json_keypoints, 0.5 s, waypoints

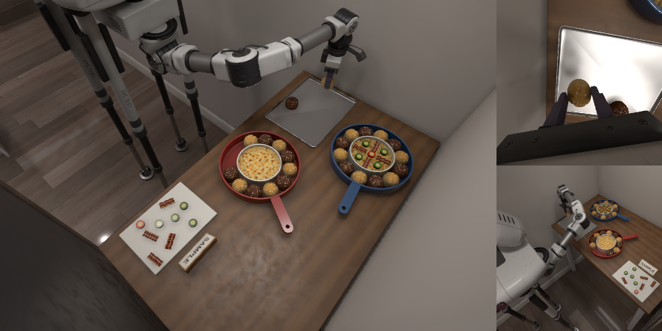R 692 381 93, 1 0 -100, 37 -93 0, 43. Camera 1032 -456 830, -36 40 -84, 75 66 0
{"arm": {"points": [691.3, 380.8, 213.4, 680.5, 410.8, 93.4, 704.2, 352.0, 93.3]}}

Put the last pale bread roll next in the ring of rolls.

{"arm": {"points": [675.3, 259.4, 224.2, 665.2, 288.5, 104.0, 687.6, 229.9, 104.3]}}
